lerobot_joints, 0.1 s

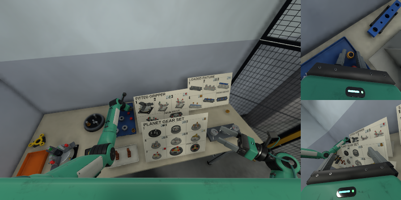R joints -30 18 37 124 -69 72 -47, 364 -342 329, 61 79 -10, 69 -58 -43, 110. L joints 30 -4 9 55 19 -57 131, 755 185 40, 50 -34 -80, -57 -82 -1, 32. Torso joints 904. Base. Camera 133 -1 833, 67 0 -75, 0 -100 0
{"right_j1.pos": -30.3, "right_j2.pos": 18.2, "right_j3.pos": 36.5, "right_j4.pos": 124.3, "right_j5.pos": -68.5, "right_j6.pos": 72.3, "right_j7.pos": -46.9, "right_grip.pos": 100, "left_j1.pos": 29.6, "left_j2.pos": -3.8, "left_j3.pos": 8.7, "left_j4.pos": 55.0, "left_j5.pos": 19.3, "left_j6.pos": -56.7, "left_j7.pos": 130.8, "left_grip.pos": 29, "t1.pos": 903.9, "forward.pos": 0.0, "left.pos": 0.0, "turn_left.pos": 0.0}

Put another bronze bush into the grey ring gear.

{"right_j1.pos": -30.4, "right_j2.pos": 18.1, "right_j3.pos": 36.5, "right_j4.pos": 124.3, "right_j5.pos": -68.5, "right_j6.pos": 72.3, "right_j7.pos": -46.9, "right_grip.pos": 100, "left_j1.pos": 29.7, "left_j2.pos": -3.8, "left_j3.pos": 8.7, "left_j4.pos": 54.2, "left_j5.pos": 19.4, "left_j6.pos": -56.1, "left_j7.pos": 130.5, "left_grip.pos": 29, "t1.pos": 903.9, "forward.pos": 0.1, "left.pos": 0.0, "turn_left.pos": 0.0}
